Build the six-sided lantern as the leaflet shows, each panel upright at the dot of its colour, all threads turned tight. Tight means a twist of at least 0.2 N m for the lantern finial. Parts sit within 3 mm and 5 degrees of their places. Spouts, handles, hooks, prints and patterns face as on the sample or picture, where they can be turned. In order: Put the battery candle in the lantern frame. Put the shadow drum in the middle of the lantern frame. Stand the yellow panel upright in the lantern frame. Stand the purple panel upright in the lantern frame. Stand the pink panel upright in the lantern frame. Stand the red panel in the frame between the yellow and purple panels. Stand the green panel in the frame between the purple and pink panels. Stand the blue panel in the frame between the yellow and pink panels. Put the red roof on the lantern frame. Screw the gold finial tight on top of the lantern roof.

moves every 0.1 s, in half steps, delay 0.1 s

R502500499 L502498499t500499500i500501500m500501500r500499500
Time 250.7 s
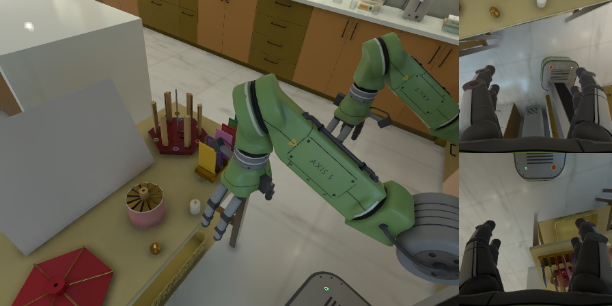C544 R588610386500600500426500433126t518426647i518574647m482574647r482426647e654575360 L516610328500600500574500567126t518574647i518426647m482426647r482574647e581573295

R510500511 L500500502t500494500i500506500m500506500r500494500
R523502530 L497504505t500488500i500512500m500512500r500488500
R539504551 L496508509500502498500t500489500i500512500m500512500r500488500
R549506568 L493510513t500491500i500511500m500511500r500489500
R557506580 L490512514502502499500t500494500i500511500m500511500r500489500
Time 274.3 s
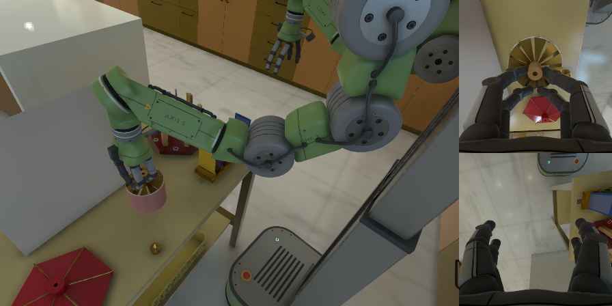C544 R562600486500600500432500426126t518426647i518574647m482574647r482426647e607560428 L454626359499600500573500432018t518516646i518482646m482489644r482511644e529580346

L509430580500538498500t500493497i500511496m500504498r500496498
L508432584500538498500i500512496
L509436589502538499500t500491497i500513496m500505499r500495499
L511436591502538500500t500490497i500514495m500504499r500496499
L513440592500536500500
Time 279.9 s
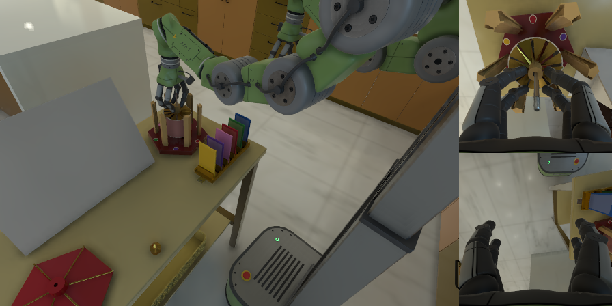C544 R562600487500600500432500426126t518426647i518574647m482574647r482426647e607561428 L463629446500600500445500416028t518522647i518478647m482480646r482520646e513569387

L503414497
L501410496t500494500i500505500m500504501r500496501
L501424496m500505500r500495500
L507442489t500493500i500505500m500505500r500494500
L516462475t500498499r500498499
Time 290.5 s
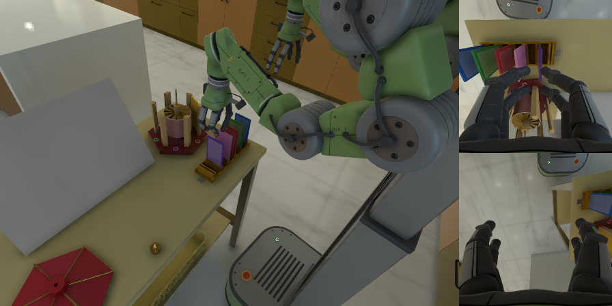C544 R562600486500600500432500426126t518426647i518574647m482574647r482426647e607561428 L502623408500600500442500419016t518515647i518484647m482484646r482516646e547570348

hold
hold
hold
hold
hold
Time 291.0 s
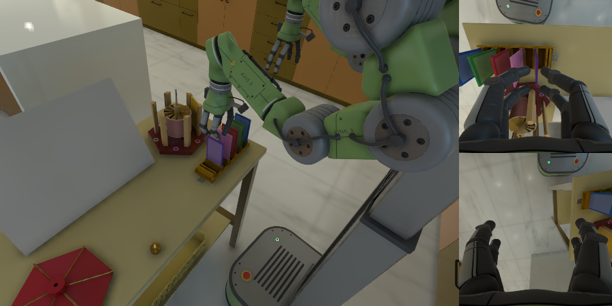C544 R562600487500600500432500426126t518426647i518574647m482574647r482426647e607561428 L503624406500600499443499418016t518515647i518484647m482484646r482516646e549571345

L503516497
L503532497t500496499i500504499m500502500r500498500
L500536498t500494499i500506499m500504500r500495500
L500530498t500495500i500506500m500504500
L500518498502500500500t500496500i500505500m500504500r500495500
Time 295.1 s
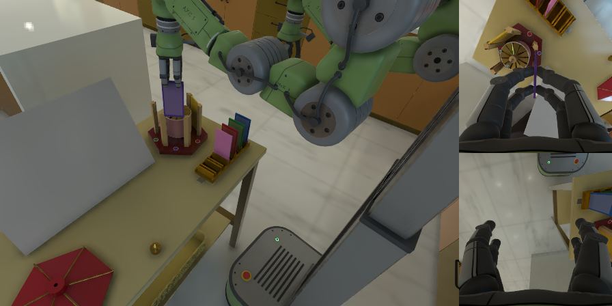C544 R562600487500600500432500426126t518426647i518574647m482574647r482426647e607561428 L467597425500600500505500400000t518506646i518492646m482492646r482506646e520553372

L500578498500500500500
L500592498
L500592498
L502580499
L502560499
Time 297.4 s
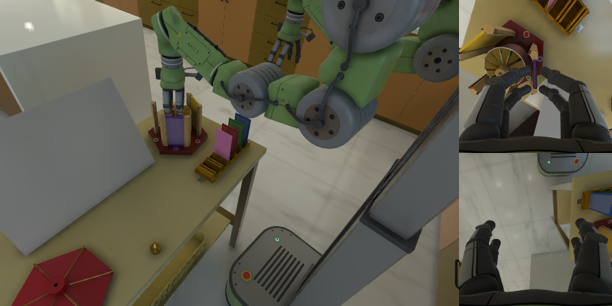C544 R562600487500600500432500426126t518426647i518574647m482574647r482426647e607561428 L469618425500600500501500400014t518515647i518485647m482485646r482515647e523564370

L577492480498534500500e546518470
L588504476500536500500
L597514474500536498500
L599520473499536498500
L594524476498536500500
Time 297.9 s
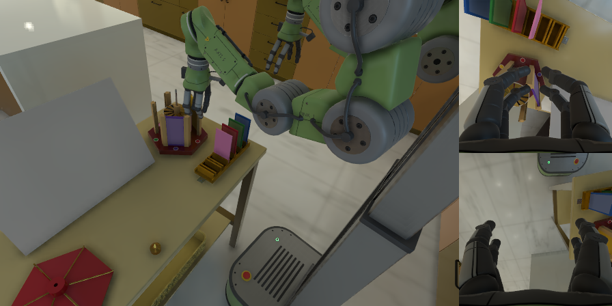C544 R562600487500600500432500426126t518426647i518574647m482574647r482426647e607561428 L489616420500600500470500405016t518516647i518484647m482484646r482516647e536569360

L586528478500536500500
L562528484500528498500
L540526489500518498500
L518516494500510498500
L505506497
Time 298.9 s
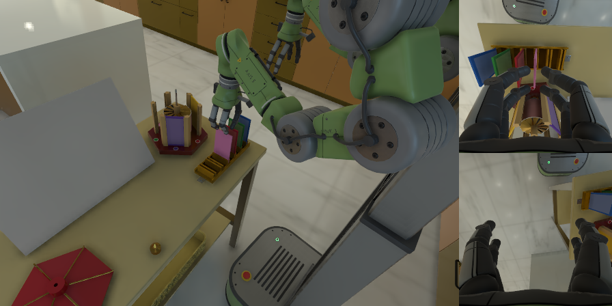C544 R562600487500600500432500426126t518426647i518574647m482574647r482426647e607561428 L509626415500600500443500418016t518516647i518484647m482484646r482516647e547574348

L500530498t500495500i500505500r500495500
L502518499t500495500i500505500m500504500r500495500
Lt500495500i500505500m500504500r500495500
Lt500495500i500505500m500504500r500495500
Lt500495500i500506500m500504500r500495500
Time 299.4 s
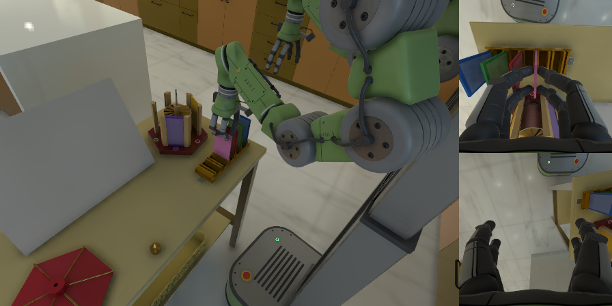C544 R562600487500600500432500426126t518426647i518574647m482574647r482426647e607561428 L509632415500600500443500418003t518509647i518490647m482489646r482509647e547577348

L500500498t500501500i500501499m500502500r500499500
Lt500495497i500509496m500507497r500492496
L500496498t500489494i500516491m500514493r500485492
L500476498t500485493i500521489m500519490r500480489
L500454498500502500500
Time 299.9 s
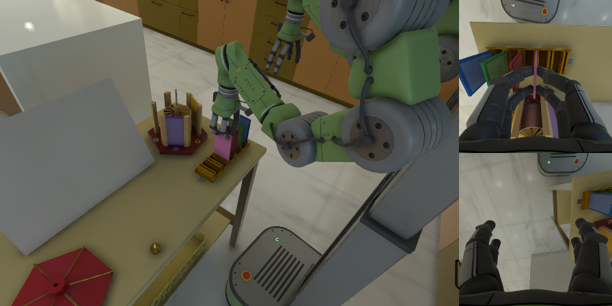C544 R562600487500600500432500426126t518426647i518574647m482574647r482426647e607561428 L509631415500600500444500417000t518507646i518492647m482491646r482506646e547576348

L500436500498510500500
L500422502498518500500
L493412511500526500500
L485410519500532500500
L474412529500536500500e472464547
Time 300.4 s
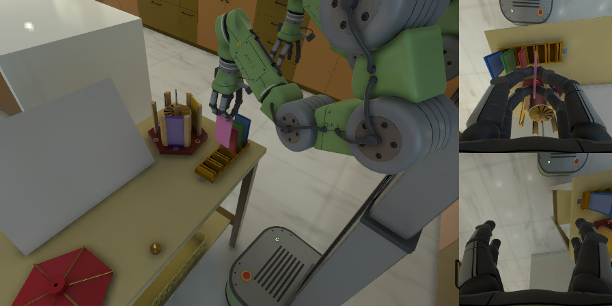C544 R562600486500600500432500426126t518426647i518574647m482574647r482426647e607561428 L508611417500600500431500427000t518506646i518492646m482492646r482506646e546569351

L468420538500536500500e465468559
L460430548498534500500
L453438557500534500500
L447446563500534500500
L443452566500534502500
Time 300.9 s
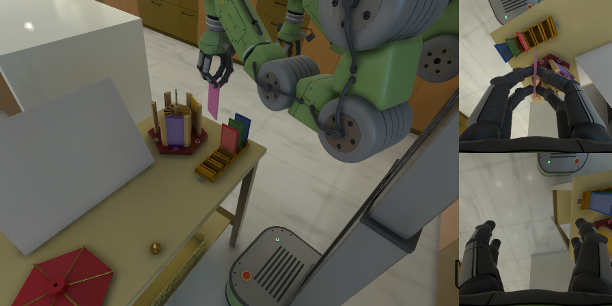C544 R562600487500600500432500426126t518426647i518574647m482574647r482426647e607561428 L497591430501600500411500455000t518506646i518492646m482492646r482506646e536557366

Re500502502 L439454565501534502500e450454570
L435456562502534500500
L429458557502534500500
L423458547503534503500
L418458533503534503500
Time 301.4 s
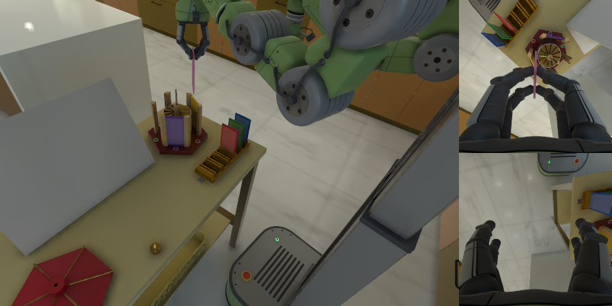C544 R562600487500600500432500426126t518426647i518574647m482574647r482426647e607562428 L478579447501600498401501486000t518506646i518492646m482492646r482506646e521544386

L415462520502532500500
L421476510502530500500
L432494500503530503500
L445520497503532503500
L458542496501534502500
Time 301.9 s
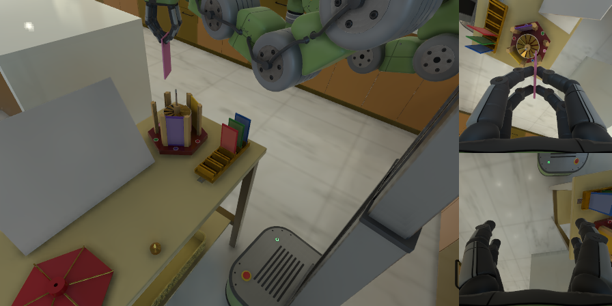C544 R562600487500600500432500426126t518426647i518574647m482574647r482426647e607561428 L457573452501600499401501517000t518506646i518492646m482492646r482506646e505536396

L470564497501534502500
L480578497501532502500
L491572496501526502500
L499554498501518502500
L503530497
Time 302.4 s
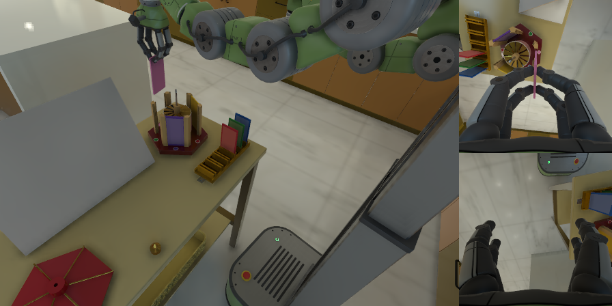C544 R562600487500600500432500426126t518426647i518574647m482574647r482426647e607561428 L451590452500600499410500544000t518506646i518492646m482492646r482506646e501547397

L503508497500502500500
L503500497
hold
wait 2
L501502496
L501506496500498498500
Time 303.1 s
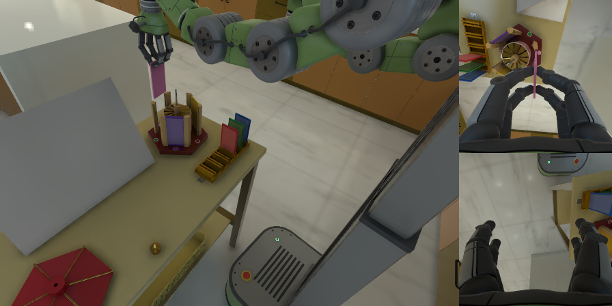C544 R562600487500600500432500426126t518426647i518574647m482574647r482426647e607561428 L451593452500600499411500546000t518506646i518492646m482492646r482506646e501550397

L501514496
L501526496
L503544497
L502558499
L502578499
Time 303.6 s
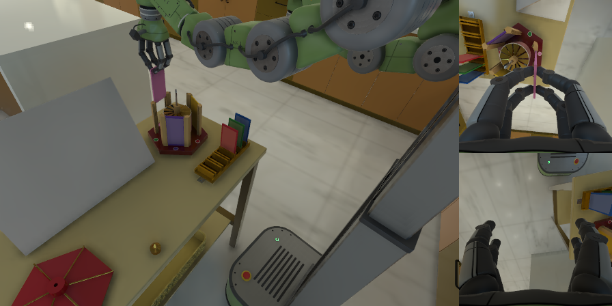C544 R562600487500600500432500426126t518426647i518574647m482574647r482426647e607561428 L450600452501600499411501545000t518506646i518492646m482492646r482506646e501552396

L502590499
L503590497
L501578496
L502558499
L502538499
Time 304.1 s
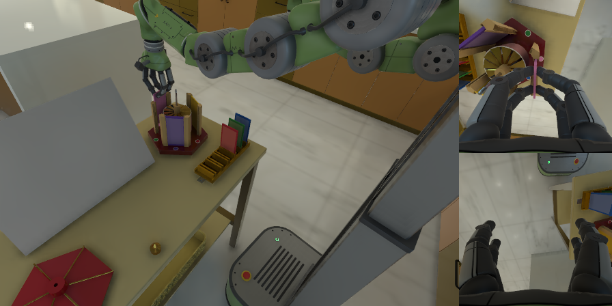C544 R562600487500600500432500426126t518426647i518574647m482574647r482426647e607561428 L450623452501600499411502545000t518506646i518492646m482492646r482506646e502557395

L503518497
L503504497
hold
hold
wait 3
L505498497
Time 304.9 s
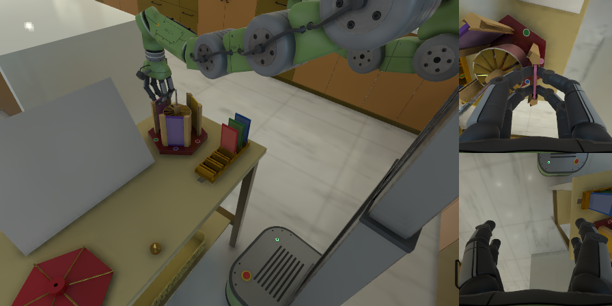C544 R562600487500600500432500426126t518426647i518574647m482574647r482426647e607561428 L450628452501600499411501545000t518506646i518492646m482492646r482506646e502558395

hold
hold
Lt500493497i500510496m500509496r500491496
L503500497t500501500i500501500m500501500r500499500
Li500499500m500499500r500501500
Lt500501500i500499500m500498500r500501500
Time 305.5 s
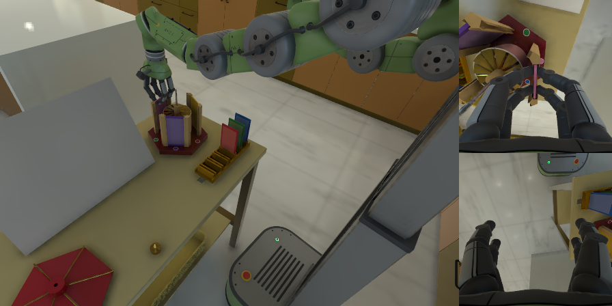C544 R562600487500600500432500426126t518426647i518574647m482574647r482426647e607561428 L450628452501600499411501545000t518507647i518492647m482491646r482507646e502558395

Lt500502500i500498500m500498500r500502500
L503496497t500502500i500497500m500497500
L503472497t500507499i500494499m500495500r500507499
L503448497t500502499i500498499m500499500r500503499
L503440497500494500500t500504500i500496500m500497500r500505500
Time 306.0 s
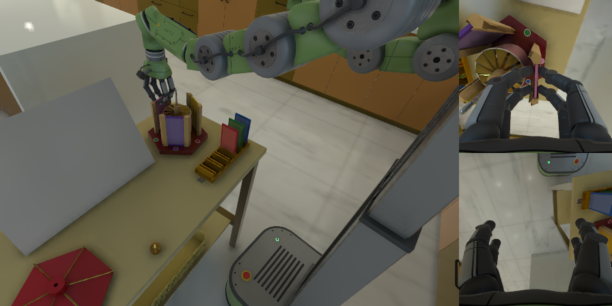C544 R562600487500600500432500426126t518426647i518574647m482574647r482426647e607561428 L451626452501600499411501545008t518512647i518488647m482488646r482511647e503559395

L505442495500486500500
L512438495500476500500
L519438490500468500500
L528446486500464500500t500501500
L539456483500462500500
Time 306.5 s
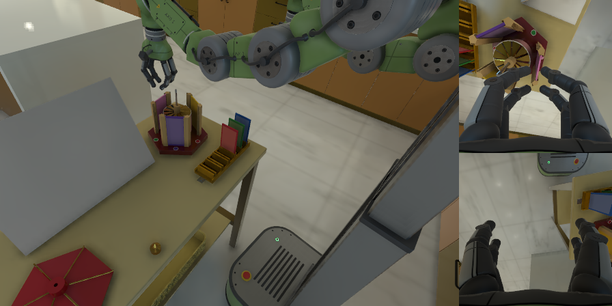C544 R562600487500600500432500426126t518426647i518574647m482574647r482426647e607561428 L453610451500600500404500529015t518515647i518484647m482485646r482515646e504559394

L549468477499460498500
L554480474499460498500
L560490472499462498500m500499500
L567500469499462498500
L574508467500462500500
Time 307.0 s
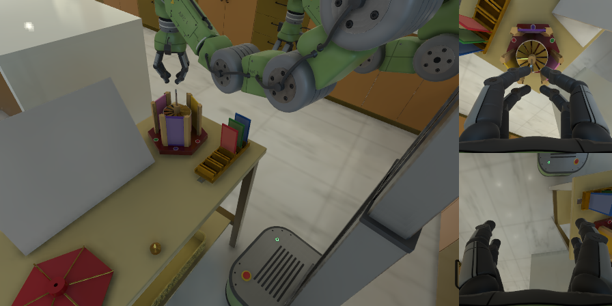C544 R562600487500600500432500426126t518426647i518574647m482574647r482426647e607561428 L466602445500600500400500493016t518516647i518484647m482485646r482516647e513563388

L580516466500462500500
L583522463499462498500
L586528461499460498500
L586532461499460498500
L583534463499462498500
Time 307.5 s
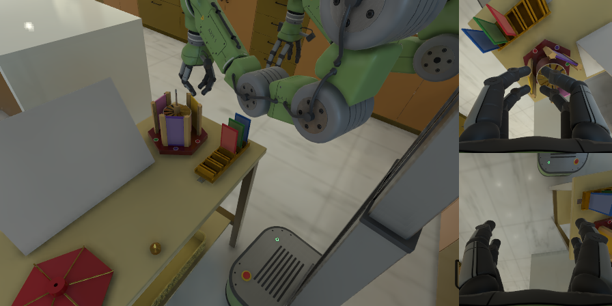C544 R562600487500600500432500426126t518426647i518574647m482574647r482426647e607561428 L487607435499600500409499458016t518516647i518484647m482484646r482516647e529569375

L581536464500462498500
L578538466500462498500
L572540468499462498500
L563544470499464498500
L544542480500470500500
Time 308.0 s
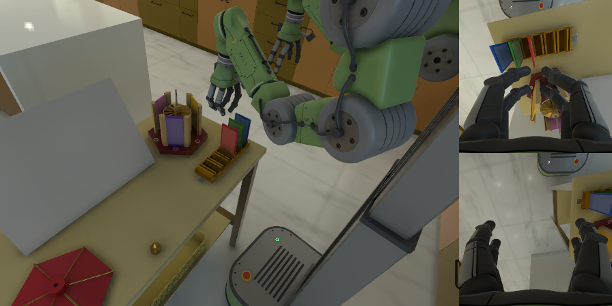C544 R562600487500600500432500426126t518426647i518574647m482574647r482426647e607561428 L509617426500600500431500428016t518516647i518484647m482484646r482516647e542575359

L526534488500480500500
L512520493500490498500
Le501472494
Le500470498
Le500474500
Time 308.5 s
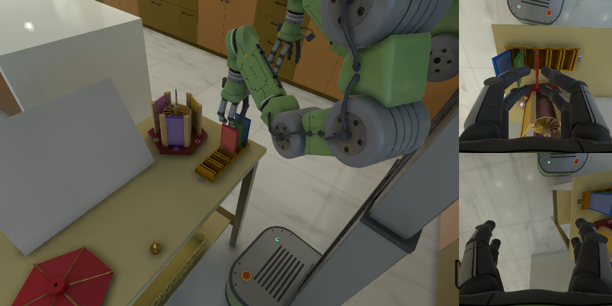C544 R562600487500600500432500426126t518426647i518574647m482574647r482426647e607561428 L515624423500600500444500417016t518516647i518484647m482484646r482516647e545577354

hold
hold
L500498500
L498498500
hold
Le500478500
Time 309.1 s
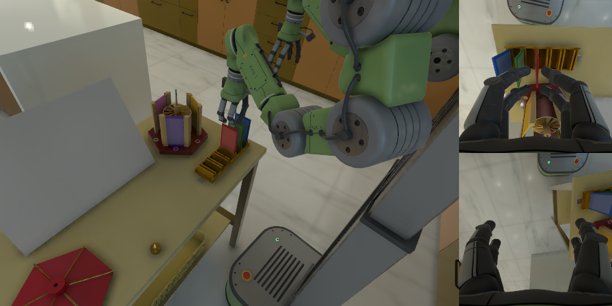C544 R562600487500600500432500426126t518426647i518574647m482574647r482426647e607561428 L515624423500600500443500418016t518516647i518484647m482484646r482516647e545577354

Le500478500
hold
L501508496
L500524498
L500534498t500495500i500505500m500504500r500495500
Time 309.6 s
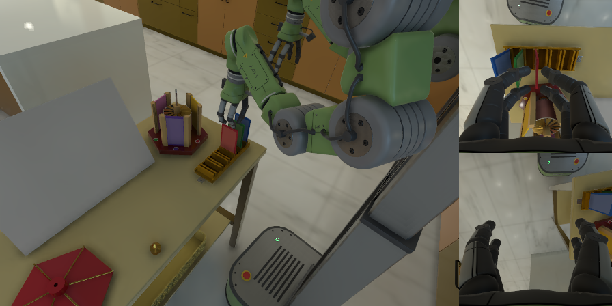C544 R562600487500600500432500426126t518426647i518574647m482574647r482426647e607561428 L515626423500600500443500418016t518516647i518484647m482484646r482516647e546575353

L500534498
L500524498t500495500i500505500r500495500
L500510498t500495500i500505500m500504500r500495500
Lt500495500i500505500m500504500r500495500
Lt500495500i500505500m500504500r500495500
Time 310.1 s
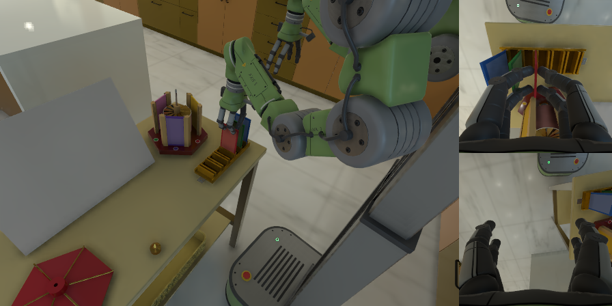C544 R562600487500600500432500426126t518426647i518574647m482574647r482426647e607561428 L515632423500600500443500418003t518509647i518490647m482489646r482509647e546578353

Lt500500499i500501500m500504501r500495500
Lt500497499i500505498m500502499r500496498
Lt500492496i500513494m500510495r500489494
L500486498t500487494i500519490m500517491r500483490
L500462498t500486493i500521489m500519490r500481490
L500452498500504500500
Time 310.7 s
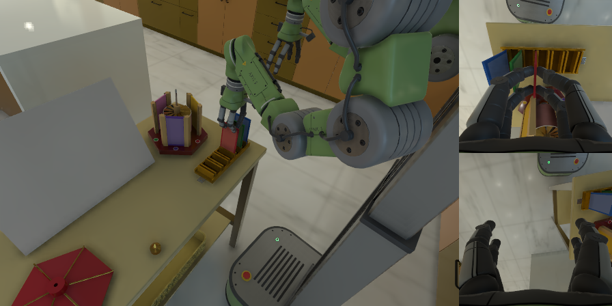C544 R562600487500600500432500426126t518426647i518574647m482574647r482426647e607561428 L515630423500600500443500418000t518507646i518492647m482491646r482506646e546577353

L500456498498510500500m500518491
L495460497498520501500
L488458499500530500500
L480458499500536500500
L473460500500538500500
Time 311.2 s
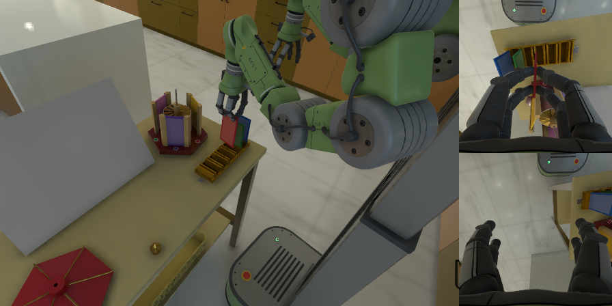C544 R562600487500600500432500426126t518426647i518574647m482574647r482426647e607561428 L513618423500600500429500429000t518506646i518492647m482492646r482506646e545573355

L469462499500538500500
L467464500500538500500
L463466499500538500500
L461466499500536500500
L461466501500536502500
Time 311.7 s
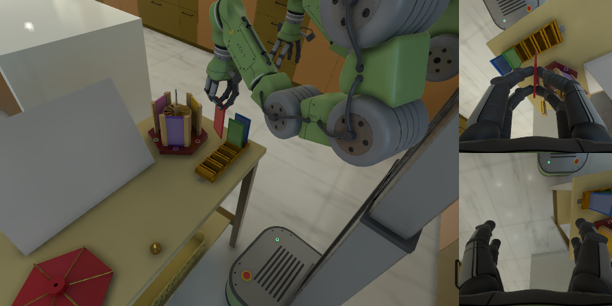C544 R562600487500600500432500426126t518426647i518574647m482574647r482426647e607561428 L503608423500600500409500459000t518506646i518492647m482492646r482506646e541569359

L462466503500538502500
L461468507500538500500
L463468509500538500500
L466468512500538502500
L467468517500538502500
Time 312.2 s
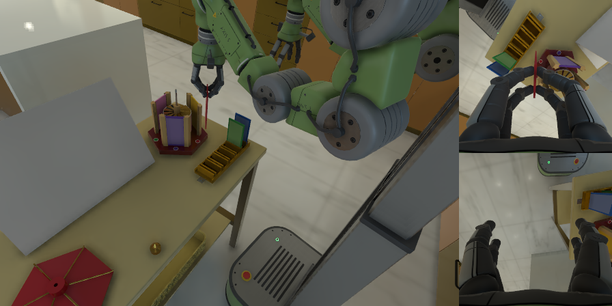C544 R562600487500600500432500426126t518426647i518574647m482574647r482426647e607561428 L492599426500600500400500495000t518506646i518492647m482492646r482506646e534564366

L470468521500536500500
L473470526500538500500
L477476527500538502500
L482484524500536502500
L487494518502532500500
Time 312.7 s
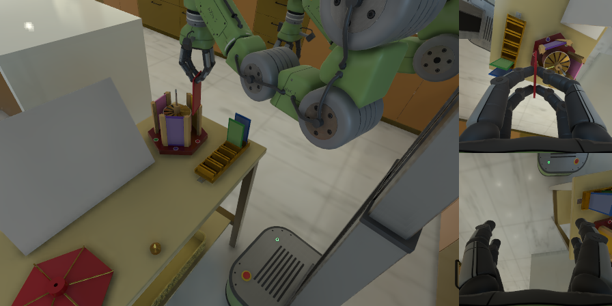C544 R562600487500600500432500426126t518426647i518574647m482574647r482426647e607561428 L484592433500600499405500531000t518506646i518492647m482492646r482506646e527557374

L494504509502524500500
L498508501502516500500
Le504466493
hold
Le506460493
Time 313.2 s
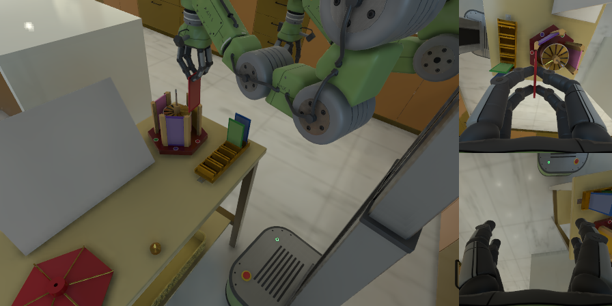C544 R562600487500600500432500426126t518426647i518574647m482574647r482426647e607561428 L483593435500600500411500546000t518506646i518492647m482492646r482506646e525558377

Le506458493
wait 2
L500502500498498500500
L500506500
L500516498e500502502
L500526498e500506498
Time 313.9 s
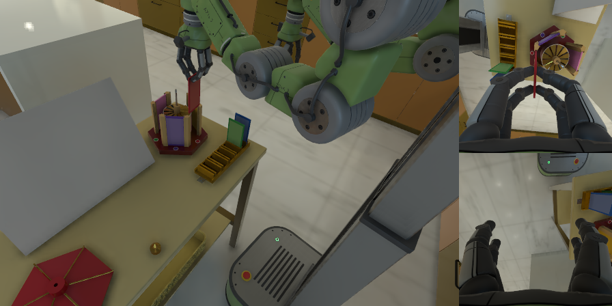C544 R562600487500600500432500426126t518426647i518574647m482574647r482426647e607561428 L483594435500600499411500545000t518506646i518492647m482492646r482506646e525558377

L502542499e503516495
L503560497e504524491
L500578498
L500592498
L500590498
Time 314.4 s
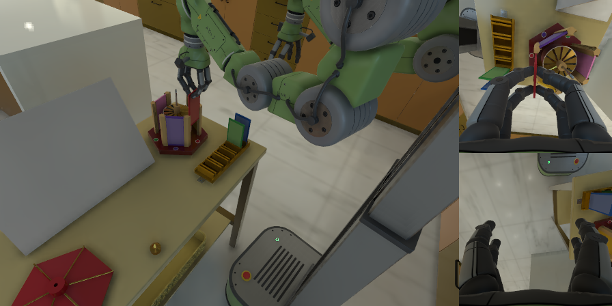C544 R562600487500600500432500426126t518426647i518574647m482574647r482426647e607562428 L483611435500600499411501545000t518506646i518492647m482492646r482506646e526564376

L500578498
L502558499
L503538497
L503518497
hold
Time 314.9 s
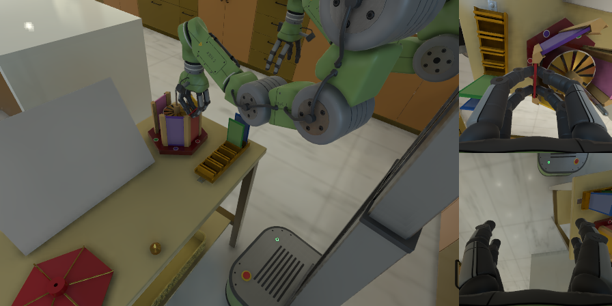C544 R562600487500600500432500426126t518426647i518574647m482574647r482426647e607562428 L483628435500600499411501545000t518506646i518492647m482492646r482506646e528573374

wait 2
L502500499t500494497i500511495m500509496r500491496
L502500499500500498500t500501500i500501500m500501500r500499500
L500500498i500499500m500499500r500501500
Lt500501500i500498500m500498500r500501500
Lt500502500i500498500m500498500r500502500
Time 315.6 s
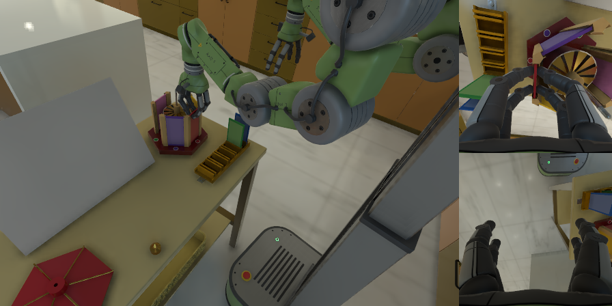C544 R562600487500600500432500426126t518426647i518574647m482574647r482426647e607561428 L483628435501600499411501545002t518508646i518491647m482490646r482508647e528573374

L500496498t500503500i500498500m500497500r500502500
L500474498t500506500i500495500m500494500r500507500
L502452499500498500500t500502500i500498500m500498500r500503500
L502450499500494500500t500504500i500496500m500497500r500505500
L505460497500488500500r500503500
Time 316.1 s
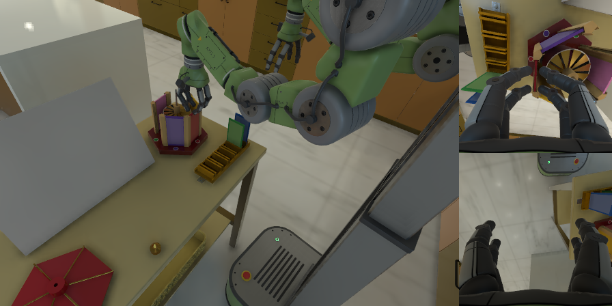C544 R562600487500600500432500426126t518426647i518574647m482574647r482426647e607561428 L483621435501600499410501544010t518513646i518487647m482486646r482513647e527571374

L511470497500476500500
L517478498500466500500
L525484498500464500500
L532490495500464500500
L534494494500462500500
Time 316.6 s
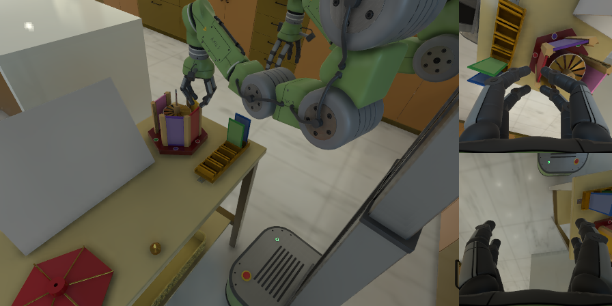C544 R562600487500600500432500426126t518426647i518574647m482574647r482426647e607561428 L487615435500600500402500518015t518516646i518484647m482484646r482516647e529567373

L536498494500462500500
L540500495500462500500
L540502495500462500500
L543506494500462500500
L545508494500462498500
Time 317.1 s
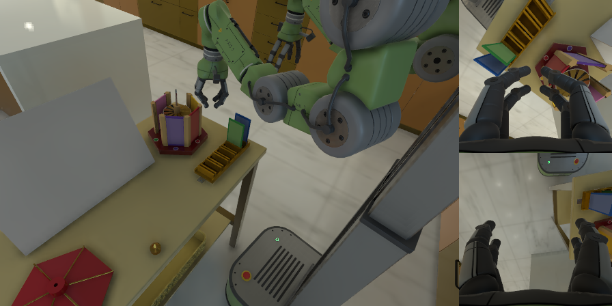C544 R562600487500600500432500426126t518426647i518574647m482574647r482426647e607561428 L498615434500600500402500482015t518516646i518484647m482484646r482516647e535566369

L545508494500462498500e518504484
L545510492500462500500e518506484
L545510494500462500500e518504484
L545510494500464500500
L543514494500464500500
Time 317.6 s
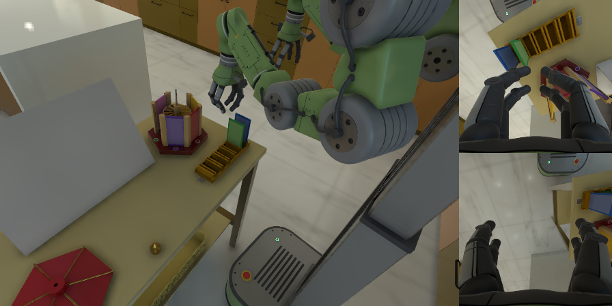C544 R562600487500600500432500426126t518426647i518574647m482574647r482426647e607561428 L510618433500600500415500448015t518516646i518484647m482484646r482516647e541567364

L540514495500462500500
L536514494500462498500
L532516494500464498500
L524516496500472500500
L513516497500480500500
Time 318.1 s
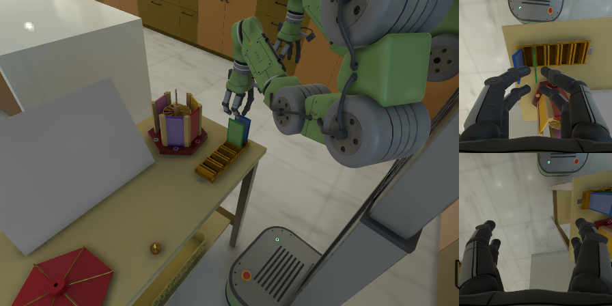C544 R562600487500600500432500426126t518426647i518574647m482574647r482426647e607561428 L520622432500600500438500422015t518516646i518484647m482484646r482516647e544567360

L505510497500488500500
hold
hold
L500514498
L500532498t500497500i500504499m500502500r500497500
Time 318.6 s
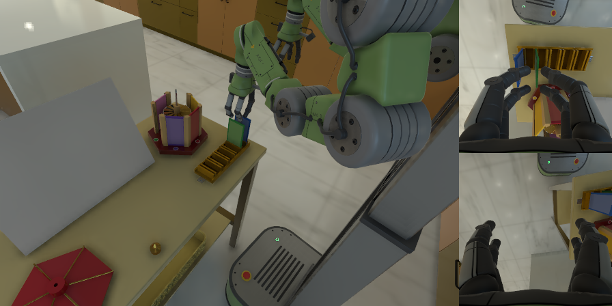C544 R562600487500600500432500426126t518426647i518574647m482574647r482426647e607561428 L521624432500600500444500417015t518516646i518484647m482484646r482516647e545568359

L500536498t500495500i500506499m500504500r500495500
L500530498i500506500r500495500
L500516498t500495500i500505500m500504500r500495500
L502504499t500495500i500505500m500504500r500495500
Lt500495500i500505500m500504500r500495500
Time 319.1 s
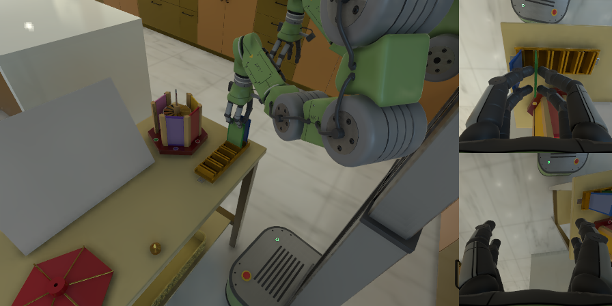C544 R562600487500600500432500426126t518426647i518574647m482574647r482426647e607561428 L521632432500600500444500417003t518509647i518491647m482489646r482510647e545571359

Lt500501500i500501500m500504500r500495500
Li500500499m500502500r500499499
Lt500494497i500509496m500506497r500492496
Lt500488495i500517492m500514493r500484492
Lt500484493i500521489m500519490r500479489
